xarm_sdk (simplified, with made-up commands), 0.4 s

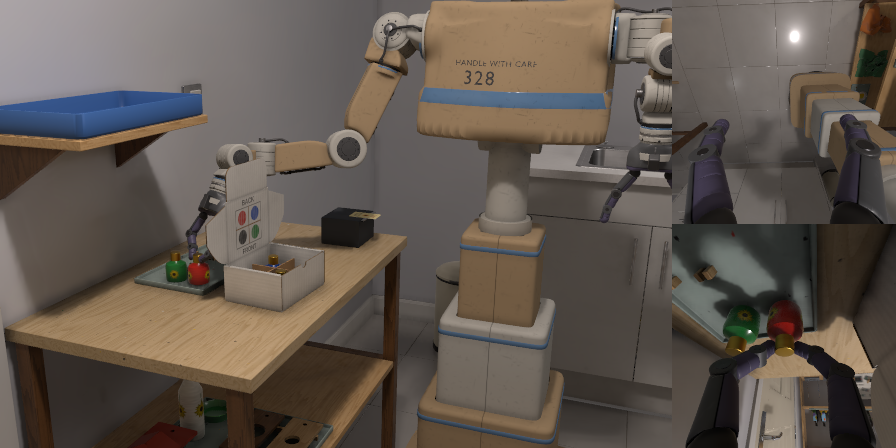R 408 -613 73, 47 -16 -87, 31 95 -1, 16, tips 0 -16 145, 0 17 146. L 279 299 217, 0 0 -100, 0 -100 0, 126, tips 0 75 146, 0 -74 147. Base. Camera 1704 235 574, -89 -36 -27, -37 93 0
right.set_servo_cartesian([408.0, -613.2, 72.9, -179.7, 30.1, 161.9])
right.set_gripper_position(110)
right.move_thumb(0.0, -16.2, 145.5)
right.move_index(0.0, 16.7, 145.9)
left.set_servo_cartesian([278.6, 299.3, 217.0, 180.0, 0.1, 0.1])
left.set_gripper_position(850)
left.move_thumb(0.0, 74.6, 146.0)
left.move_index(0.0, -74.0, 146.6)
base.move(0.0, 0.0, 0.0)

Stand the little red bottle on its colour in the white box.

right.set_servo_cartesian([407.3, -612.8, 94.2, -179.7, 30.1, 161.9])
right.set_gripper_position(11)
right.move_thumb(0.0, -0.4, 138.6)
right.move_index(0.0, -5.9, 135.8)
left.set_servo_cartesian([278.7, 299.4, 217.0, 179.9, 0.0, 0.1])
base.move(-0.2, -0.1, 0.0)
